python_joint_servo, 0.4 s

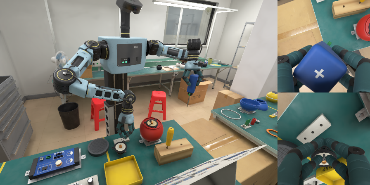R joints 61 50 -94 115 50 -81 35, 398 -205 72, 13 -17 -98, 80 59 0, 0, tips 19 -5 131, 19 8 131, -19 11 131, -19 -10 131. L joints 69 53 -54 114 77 -98 113, 489 199 332, 26 -12 -96, -50 -86 -3, 30, tips 19 21 129, 19 -24 130, -19 -15 129, -19 12 127. Torso joints 914. Base. Camera 897 -499 614, -72 54 -43, 58 81 4
right.servo_j([1.056, 0.877, -1.643, 2.000, 0.877, -1.414, 0.609])
right.gripper.move(0.000)
right.move_thumb(0.019, -0.005, 0.131)
right.move_index(0.019, 0.008, 0.131)
right.move_middle(-0.019, 0.011, 0.131)
right.move_ring(-0.019, -0.010, 0.131)
left.servo_j([1.203, 0.931, -0.943, 1.987, 1.345, -1.707, 1.973])
left.gripper.move(0.030)
left.move_thumb(0.019, 0.021, 0.129)
left.move_index(0.019, -0.024, 0.130)
left.move_middle(-0.019, -0.015, 0.129)
left.move_ring(-0.019, 0.012, 0.127)
torso.move(0.914)
base.move(0.000, 0.000, 0.000)

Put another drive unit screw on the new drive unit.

right.servo_j([1.046, 0.876, -1.649, 1.991, 0.866, -1.401, 0.606])
right.move_thumb(0.019, -0.003, 0.130)
right.move_index(0.019, 0.005, 0.129)
right.move_middle(-0.019, 0.006, 0.129)
right.move_ring(-0.019, -0.005, 0.129)
left.servo_j([1.205, 0.932, -0.942, 1.990, 1.346, -1.709, 1.975])
left.gripper.move(0.015)
left.move_thumb(0.018, -0.001, 0.120)
left.move_index(0.019, 0.012, 0.112)
left.move_middle(-0.019, 0.011, 0.113)
left.move_ring(-0.019, -0.011, 0.113)
